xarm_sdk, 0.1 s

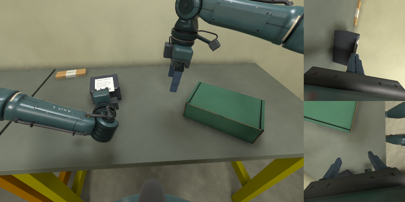R 513 -67 168, -4 12 -99, -100 3 4, 81. L 558 185 81, 95 27 -16, 16 4 99, 0. Base. Head 0 42. Camera 113 0 435, 74 0 -67, 0 -100 0
right.set_servo_cartesian([512.6, -66.7, 168.4, 177.6, 7.0, -92.1])
right.set_gripper_position(624)
left.set_servo_cartesian([558.3, 185.4, 81.0, 99.3, -0.2, 105.8])
left.set_gripper_position(1)
base.move(0.0, 0.0, 0.0)
head.move(0.1, 41.9)

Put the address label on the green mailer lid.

right.set_servo_cartesian([512.7, -66.8, 168.4, 177.6, 7.0, -92.1])
left.set_servo_cartesian([557.3, 185.5, 100.1, 99.6, -0.4, 105.7])
left.set_gripper_position(0)
